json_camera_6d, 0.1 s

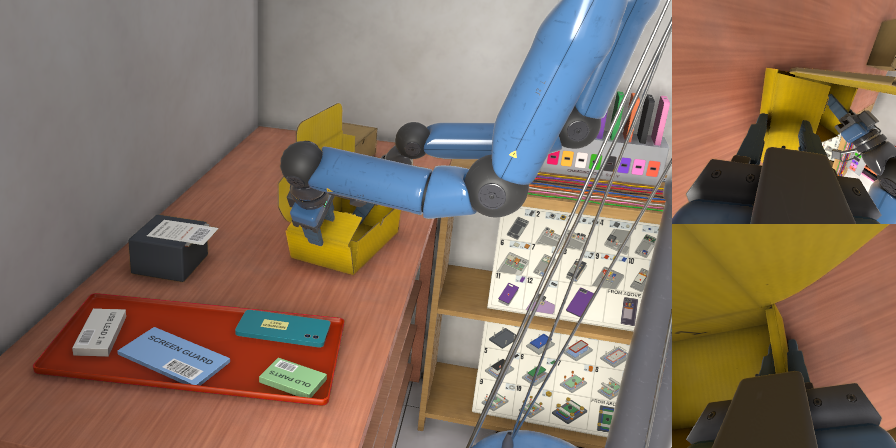R 55 -21 1701, -47 68 57, 46 -36 81, 14. L -29 6 1469, 12 48 87, 38 -83 40, 46. Base. Camera 725, 4 -90 -43
{"right": {"position": [0.055, -0.021, 1.701], "rotation": [-0.756, -0.640, 0.139, 0.457, -0.363, 0.812], "gripper": 0.014}, "left": {"position": [-0.029, 0.006, 1.469], "rotation": [-0.917, -0.284, 0.281, 0.381, -0.832, 0.402], "gripper": 0.046}, "base": [0.000, 0.000, 0.000]}

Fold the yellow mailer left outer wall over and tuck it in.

{"right": {"position": [0.053, -0.009, 1.707], "rotation": [-0.745, -0.653, 0.133, 0.460, -0.360, 0.811], "gripper": 0.012}, "left": {"position": [-0.024, 0.005, 1.486], "rotation": [-0.908, -0.319, 0.270, 0.417, -0.751, 0.512], "gripper": 0.046}, "base": [0.000, 0.000, 0.000]}
